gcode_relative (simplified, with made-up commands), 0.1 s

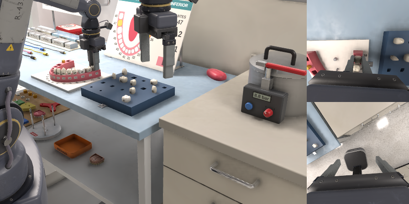R 443 -139 253, 0 1 -100, -12 -99 -1, 110. L 538 464 55, 1 0 -100, 18 -98 0, 22. Base. Camera 35 -781 511, 48 77 -42, 85 -53 -1

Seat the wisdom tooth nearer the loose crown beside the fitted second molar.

T2 G91 G1 X0.0 Y0.0 Z0.0 A0.0 B0.0 C0.0 S36.6
